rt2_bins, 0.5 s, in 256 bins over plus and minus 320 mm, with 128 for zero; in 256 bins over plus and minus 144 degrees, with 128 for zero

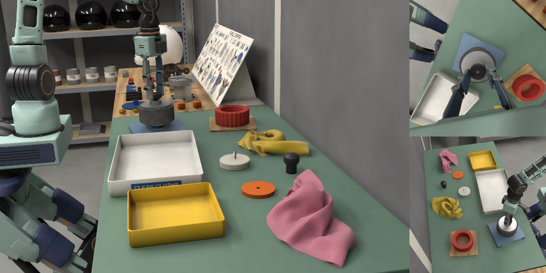R 388 131 147, 0 0 -100, 66 76 0, 42. Base. Camera 378 -1388 480, 11 94 -31, 99 -12 -4

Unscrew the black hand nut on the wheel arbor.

0 128 128 128 128 128 121 153 128 128 128
